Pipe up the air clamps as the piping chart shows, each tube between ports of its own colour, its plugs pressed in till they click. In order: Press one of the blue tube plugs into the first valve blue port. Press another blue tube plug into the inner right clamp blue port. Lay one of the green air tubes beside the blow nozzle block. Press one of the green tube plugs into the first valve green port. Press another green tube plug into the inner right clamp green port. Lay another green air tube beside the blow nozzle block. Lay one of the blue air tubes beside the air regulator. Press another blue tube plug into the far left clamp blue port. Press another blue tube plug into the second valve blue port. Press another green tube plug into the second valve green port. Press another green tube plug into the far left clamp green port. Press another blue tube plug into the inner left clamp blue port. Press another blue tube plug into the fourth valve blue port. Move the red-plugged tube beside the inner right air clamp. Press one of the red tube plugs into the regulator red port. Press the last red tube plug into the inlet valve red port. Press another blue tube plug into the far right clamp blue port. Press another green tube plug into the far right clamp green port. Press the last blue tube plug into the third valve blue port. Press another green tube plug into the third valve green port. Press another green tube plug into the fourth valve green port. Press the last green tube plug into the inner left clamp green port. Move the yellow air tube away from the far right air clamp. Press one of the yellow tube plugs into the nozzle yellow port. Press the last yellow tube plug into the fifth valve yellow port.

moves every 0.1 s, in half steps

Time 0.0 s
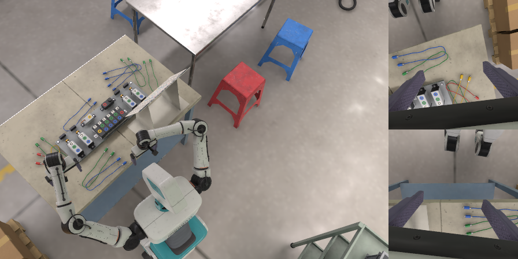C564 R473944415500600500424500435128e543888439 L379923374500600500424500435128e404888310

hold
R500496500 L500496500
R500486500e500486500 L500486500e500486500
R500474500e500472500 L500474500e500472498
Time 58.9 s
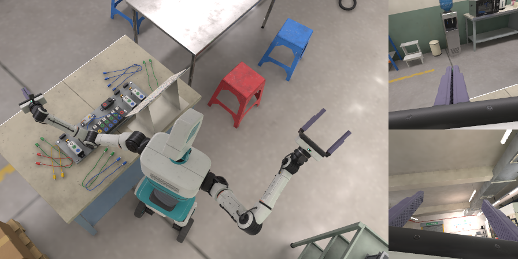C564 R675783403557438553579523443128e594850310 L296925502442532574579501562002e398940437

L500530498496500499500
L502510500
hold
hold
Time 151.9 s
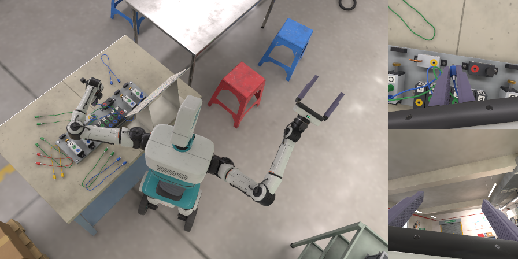C564 R675783446547438562587524458128e612850341 L388963507486599507540499592014e386897430

L547434422485488460500e499506456
L563462426486486453500
L575486438486482451500
L583506452488476449500
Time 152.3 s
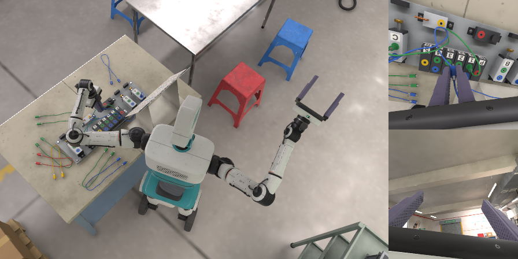C564 R675783446547438562587524458128e611850341 L403956492520598498529496596014e386898420

L583522468489470447500
L578532482489466447500
L562544492488464453500e502518480
L534558498491464463500e500522484
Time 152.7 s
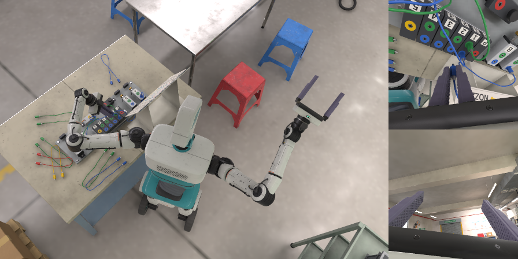C564 R675783446547438562587524458128e611850341 L418964489554584500502498600014e386900414

L512560501495472476500
L502554500
L500538500498498500500
L500518500
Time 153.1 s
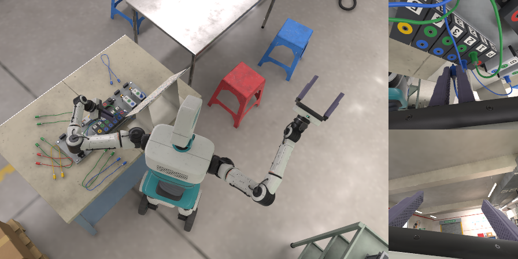C564 R675783446547438562587524458128e612850341 L418974489560580504493500600013e387902414

hold
hold
hold
L500512500496500499500
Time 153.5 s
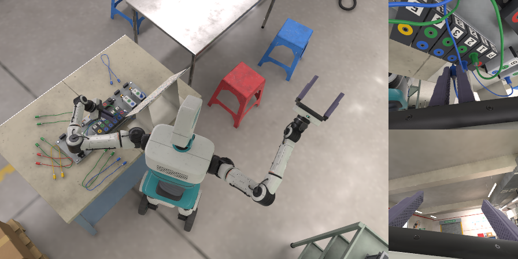C564 R675783446547438562587524458128e612850341 L418975489560580504493501600013e386902414

L500524498492500497500
L500524500494500499500
L500518500
L500514498498500502500
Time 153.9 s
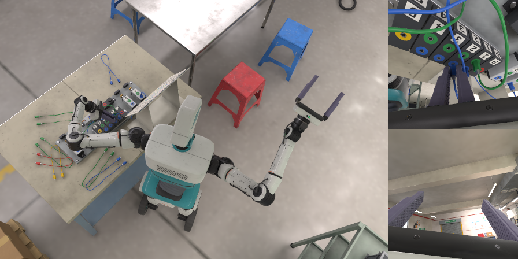C564 R675783446547438562587524458128e612850341 L418979489561579501493504600013e386903417

L498514498
L498512498
hold
L498510498500500504500
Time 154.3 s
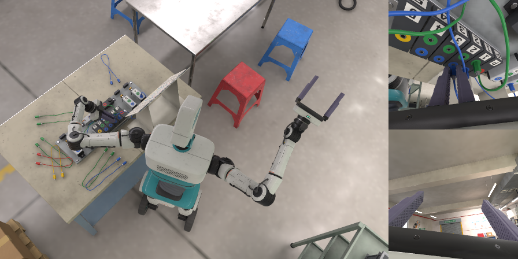C564 R675783446547438562587524458128e612850341 L418980489561579501493505600013e386903418

hold
hold
hold
L498516498499500504500
L496524499
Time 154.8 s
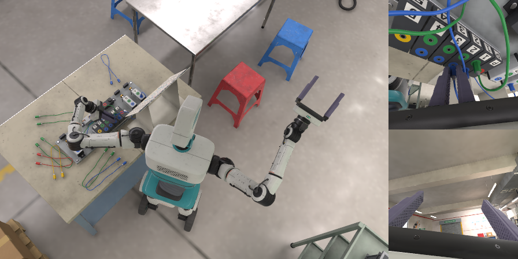C564 R675783446547438562587524458128e612850341 L418980489561580501493504600014e386903417

L496528499497500506500
L496534499497500508500
L494540497
L494544497497500510500
